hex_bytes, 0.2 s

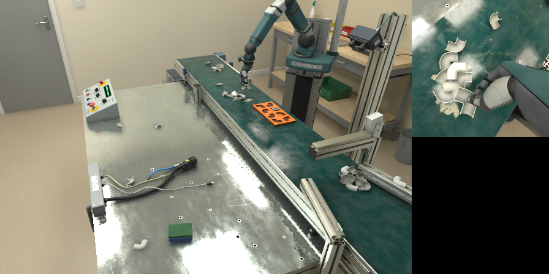R 258 807 1912, 16 79 -59, -34 61 72, 0, tips 23 34 125, 20 48 120, 5 40 64. Base. Camera 1774, 0 53 85, 100 0 0

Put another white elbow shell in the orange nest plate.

7E15E59A082F6C55E9FFF800800800800800800800800800800800800
